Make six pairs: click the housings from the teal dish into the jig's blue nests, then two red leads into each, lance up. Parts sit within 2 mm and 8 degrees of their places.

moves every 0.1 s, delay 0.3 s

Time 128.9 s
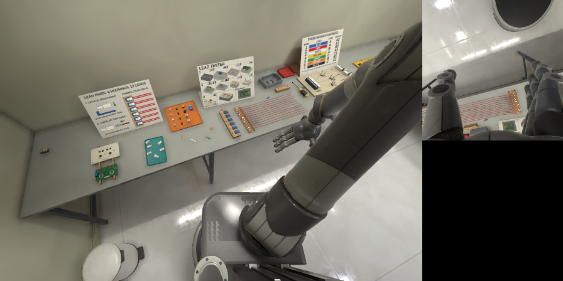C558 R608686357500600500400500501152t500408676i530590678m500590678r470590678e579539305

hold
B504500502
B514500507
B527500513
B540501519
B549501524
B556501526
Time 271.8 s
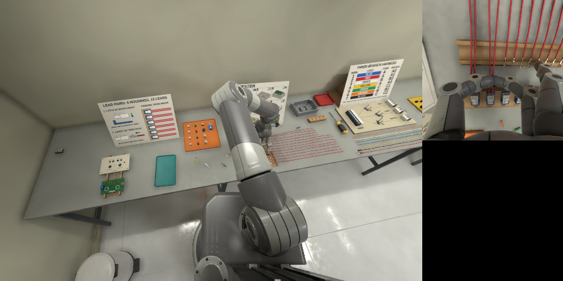C558 R580738395503600492518492402000t500491659i530595676m500508662r470594676e517605355

hold
R501500500
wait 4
R500500500t500515489i500503499m500474481r500503499
R499500500t500507494i500514492m500486489r500514493
R499500500t500498498i500523486m500500496r500521488
R499500500t500494499i500520487m500505498r500516490
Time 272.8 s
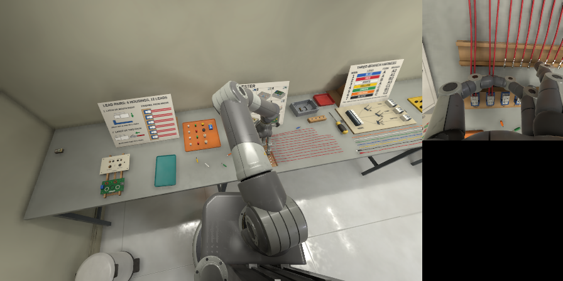C558 R580738395503600492518492402000t500491659i530595676m500508662r470594676e518605355

Rt500494500i500517487m500506499r500516489
R500499500t500494501i500510492r500513490
R505493500t500495501m500502500
R512488499499500500500
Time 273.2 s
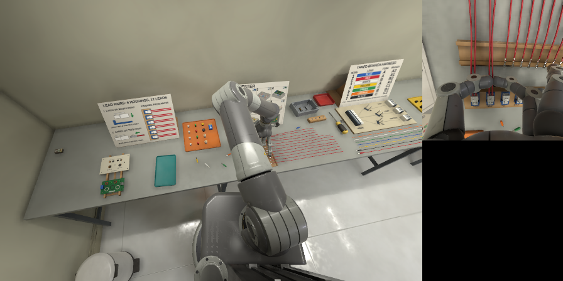C558 R580738395503600492518492402000t500488657i530617664m500511660r470613666e517605355

R525492497498499501500t500499500
R536499497497499501500t500501500
R542504497496500500500t500502500
R540505497496500500500
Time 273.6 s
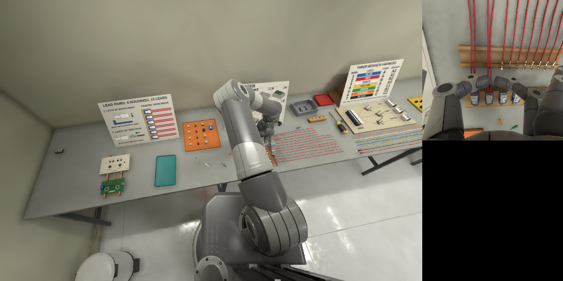C558 R584735394503600491518491402007t500483658i530625657m500513660r470625657e519604355

R529510497
R517515498499500500500
R507515499
R502512500
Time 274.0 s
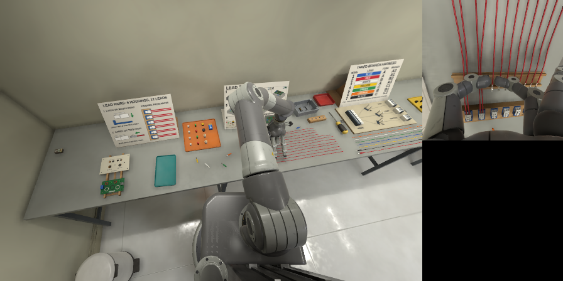C558 R601737392503599486519485403006t500484658i530625657m500513660r470625657e532609357

R499506500
hold
R500500500
hold
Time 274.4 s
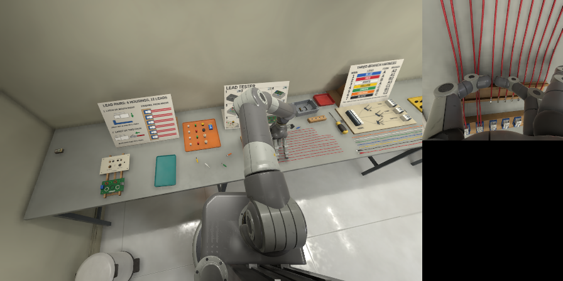C558 R604743392503599485519484403005t500485658i530625657m500513660r470625657e537614358

hold
hold
hold
hold
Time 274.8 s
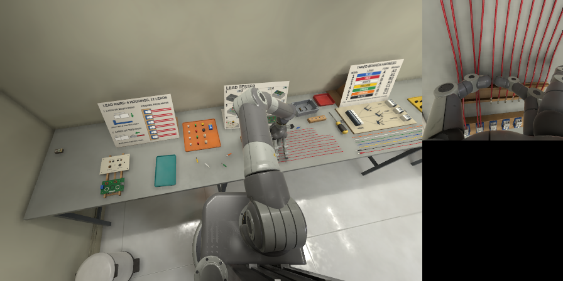C558 R604743392503599485519485403005t500485658i530625657m500513660r470625657e537615358

hold
hold
hold
hold
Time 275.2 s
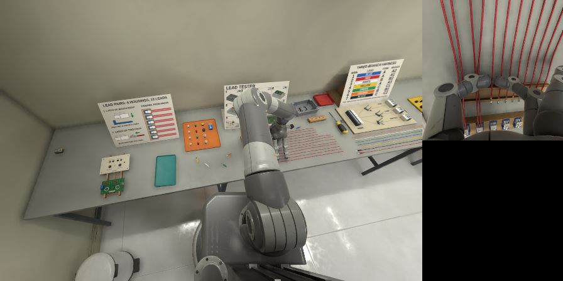C558 R604743392503599485519485403005t500485658i530625657m500513660r470625657e537615358

Rt500505500m500495500
hold
Rm500495500
Rt500504500m500495500
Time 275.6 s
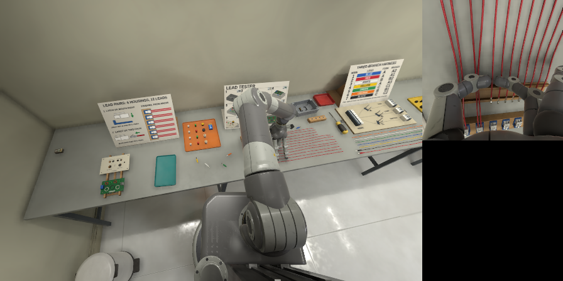C558 R604743392503599485519485403005t500485658i530625657m500513660r470625657e537615358

Rt500504500m500495500
Rt500504500m500494500
Rt500505499
Rt500503497m500494496
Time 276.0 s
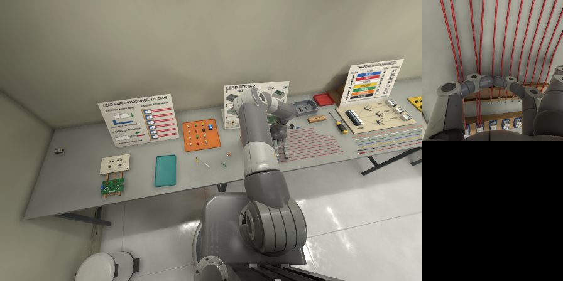C558 R604743392503599485519485403000t500489658i530625657m500508661r470625657e537615358

Rt500510493i500497503m500483489r500497503
Rt500515489i500493506m500475481r500493506
R499495500t500517488i500491507m500472479r500491508
R497487499i500492506r500492506
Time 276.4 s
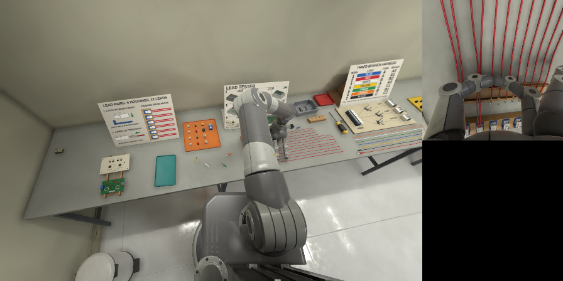C558 R604743392503599485519485403000t500490659i530625657m500508662r470625657e537615358

R491485497502500500500i500492506r500492506
R483490493505500500500i500492505r500493505e480480497
R478495491505500500500i500492505r500497502
R478498492503500499500i500492505
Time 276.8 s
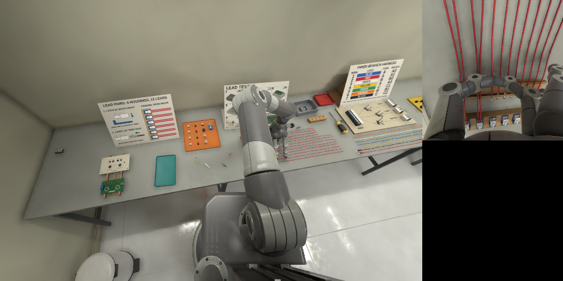C558 R603739392503599486519485403000t500491658i530615665m500507661r470614666e536612358

R483499494i500492505
R488500497i500492505
R493501499500501501500i500493504
R497501499
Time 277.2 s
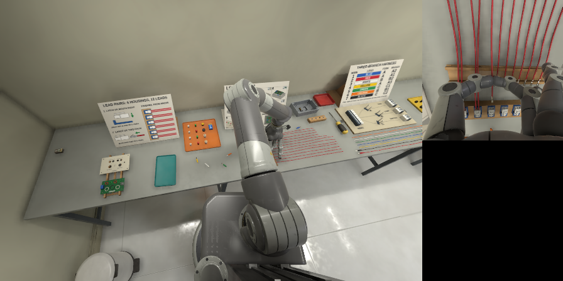C558 R594737389504600492519492402000t500491658i530606671m500507661r470606672e527604357

R500500499500500500500
R500500500
Ri500499500
hold
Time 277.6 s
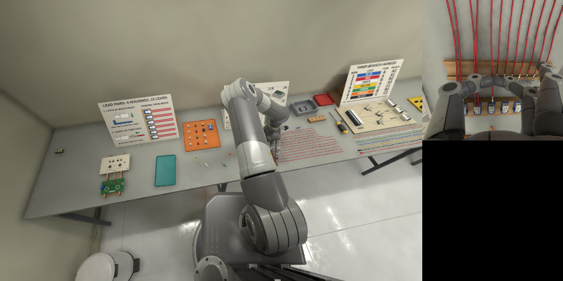C558 R591738388503600492518492402000t500491658i530599675m500507661r470605672e525603356

Ri500499500
Ri500497501
hold
hold
hold
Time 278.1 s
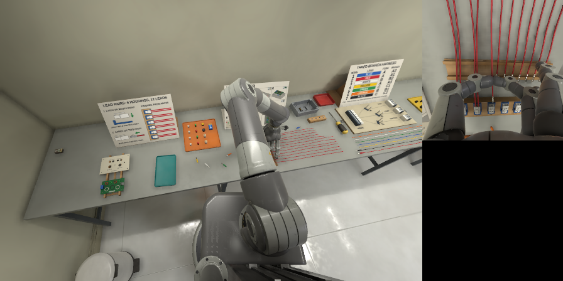C558 R591738388503600492518492402000t500491658i530597676m500507661r470605672e525603356

hold
hold
hold
R499500503
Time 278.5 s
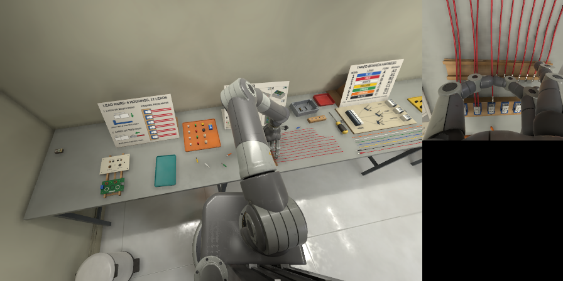C558 R591738388503600492518492402000t500491658i530594676m500507661r470605672e525603356

R497500505
R496500503
R495500500
R495500499
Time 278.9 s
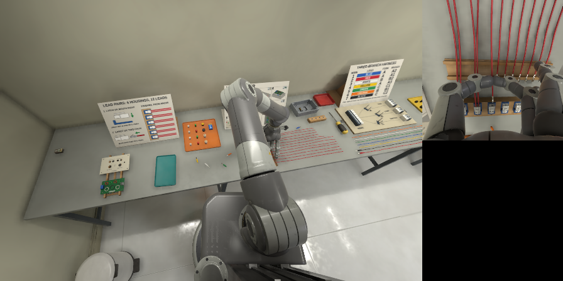C558 R591738389503600492518492402000t500491658i530594676m500507661r470605672e525604356

R495500499
R496500499
R496500499
R495500499
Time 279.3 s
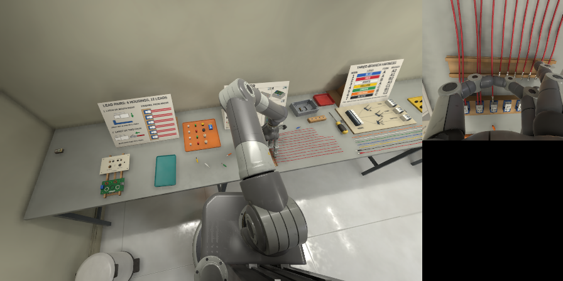C558 R589738389503600492518492402000t500491658i530594676m500507661r470605672e523604356

R496500499
hold
hold
R500500500
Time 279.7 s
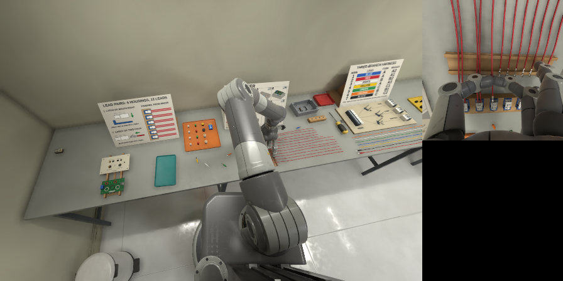C558 R587738389503600492518492402000t500491658i530594676m500507661r470605672e522603355

hold
hold
R497500498
R493501497
R492502496
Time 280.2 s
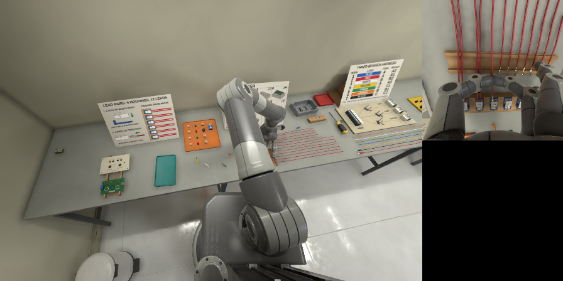C558 R586738389503600492518492402000t500491658i530594676m500507661r470605672e521603355

R493501497
R493500498r500503498
R493500498
R494500499
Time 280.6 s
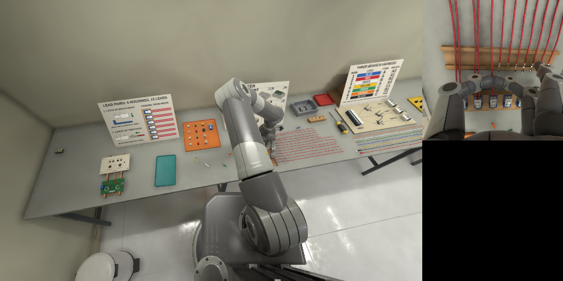C558 R584738387503600492518492402000t500491658i530594676m500507661r470605672e520603355

R496500500
R496500499
R495500499
hold
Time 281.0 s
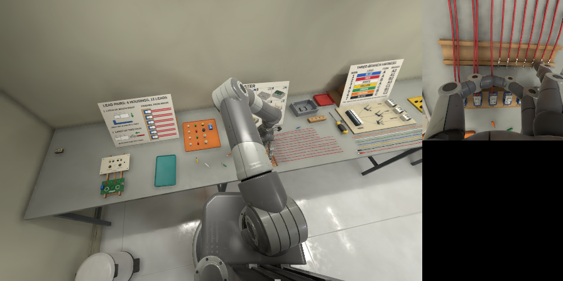C558 R581738387503600492518492402000t500491658i530594676m500507661r470605672e517602354

hold
hold
hold
R498500500
R499500500
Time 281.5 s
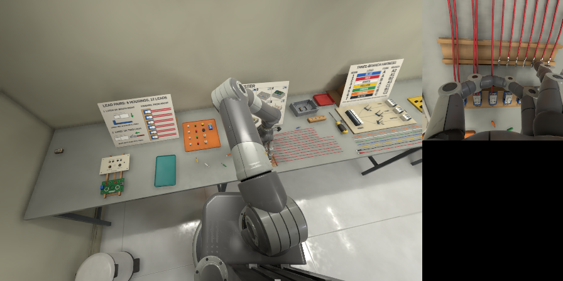C558 R580738386503600492518492402000t500491658i530594676m500507661r470605672e516602354

R500500500
R500499501
R501499501
hold
R501500500
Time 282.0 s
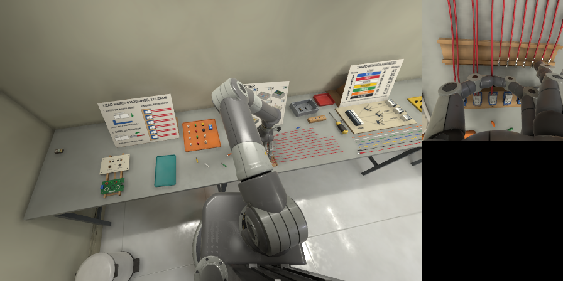C558 R581739387503600492518492402000t500491658i530594676m500507661r470605672e517602354

hold
hold
R499499500i500501500m500473480r500503498
R498499500t500512491i500508496m500480485r500505496
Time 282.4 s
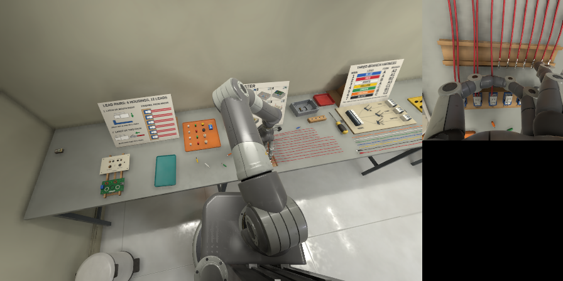C558 R581739387503600492518492402000t500491658i530594676m500507661r470605672e518602354

Rt500502497i500517491m500494494r500510493
Rt500495499i500522486m500504498r500517487
Rt500494500i500520486m500506499
R500498500i500515488m500507500r500509492
R505493500i500509493m500503500r500505496
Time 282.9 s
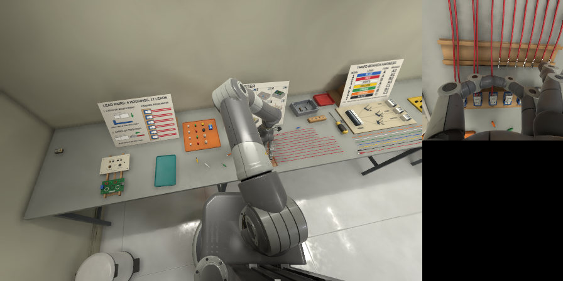C558 R581739387503600492518492402000t500490658i530606671m500508661r470609669e517602354

R512488500499500500500t500499500r500505496
R525492500498500500500r500505496
R536500501497500500500r500504496
R541504501496500501500r500502498
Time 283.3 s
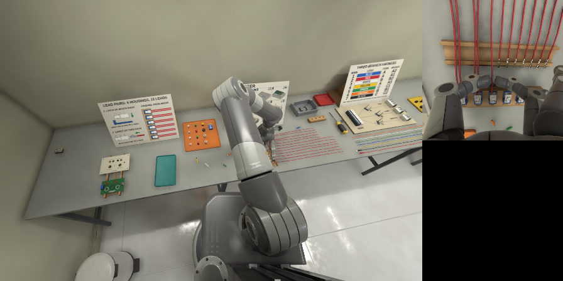C558 R583736387503600492518492402006t500485658i530624657m500514660r470619662e518601354

R540504502496500501500r500502498
R530510501497500500500r500504496
R517515500
R506515500
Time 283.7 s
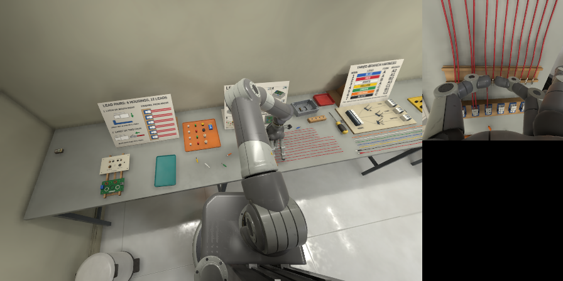C558 R598736387503599487518487403006t500485658i530625657m500514660r470622660e528604356

R501512500r500503497
R500506500
R500502500r500503497
hold
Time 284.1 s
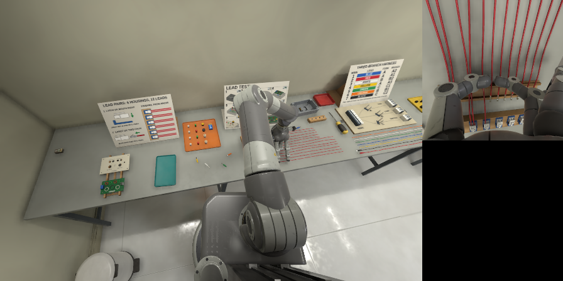C558 R605742387502599485518485403006t500485658i530625657m500514660r470622660e537611358

hold
Rr500503497
hold
hold
